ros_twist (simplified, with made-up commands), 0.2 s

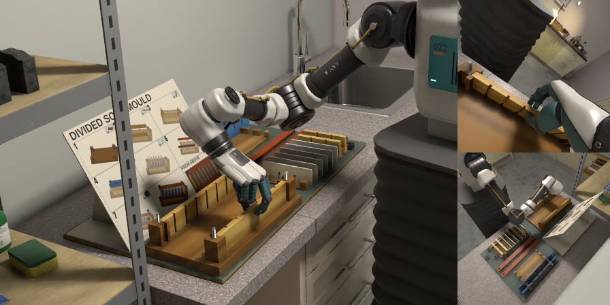R 339 -299 81, -3 4 -100, -23 97 5, 17, tips 16 31 124, 24 62 126, 6 62 125, -10 43 56, -22 42 51. Base. Camera 1327 721 815, -62 -68 -39, -72 69 -6

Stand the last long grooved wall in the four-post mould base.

twist: {linear: {x: -0.001, y: 0.000, z: -0.002}, angular: {x: 0.00, y: 0.00, z: 0.00}}
gripper: {position: 0.020}
thumb: {thumb_x: 0.000, thumb_y: 0.000, thumb_z: 0.000}
index: {index_x: -0.001, index_y: 0.006, index_z: 0.000}
middle: {middle_x: 0.000, middle_y: 0.000, middle_z: 0.000}
ring: {ring_x: 0.000, ring_y: -0.009, ring_z: 0.021}
little: {little_x: 0.001, little_y: -0.008, little_z: 0.015}
cmd_vel: {linear: {x: 0.000, y: 0.000}, angular: {z: 0.00}}
